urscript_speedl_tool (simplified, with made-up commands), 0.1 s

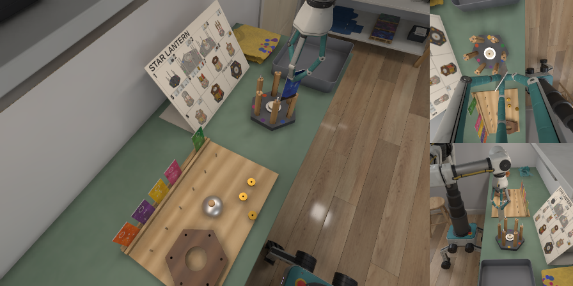R 191 475 504, -5 100 -3, 36 -1 -93, 0, tips 0 -6 198, 4 3 199, -4 3 199. Base. Camera 706, -7 85 52, 100 8 0

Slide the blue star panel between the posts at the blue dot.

speedl(in_tool([0.000, 0.000, 0.000, 0.00, 0.00, 0.00]), a=5)
rq_move(192)
set_thumb([0.000, 0.000, 0.000])
set_index([0.000, 0.000, 0.000])
set_middle([0.000, 0.000, 0.000])
set_base([0.000, 0.000, 0.00])
